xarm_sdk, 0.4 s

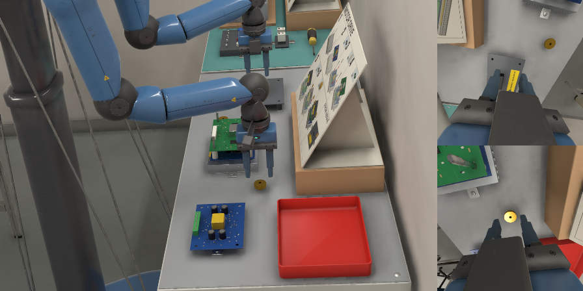R 430 -67 52, 0 0 -100, 100 4 0, 44. L 408 363 128, 0 1 -100, -100 -4 0, 42. Base. Camera 568 -1592 987, -13 86 -49, 99 10 -9
right.set_servo_cartesian([430.3, -66.8, 51.7, -179.7, -0.2, 92.3])
right.set_gripper_position(397)
left.set_servo_cartesian([407.9, 363.1, 128.5, -179.7, 0.3, -87.6])
left.set_gripper_position(382)
base.move(0.0, 0.0, 0.0)

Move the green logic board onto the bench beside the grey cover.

right.set_servo_cartesian([430.3, -66.7, 52.0, -179.8, -0.2, 92.3])
left.set_servo_cartesian([389.3, 271.9, 131.5, -179.9, -0.1, -87.6])
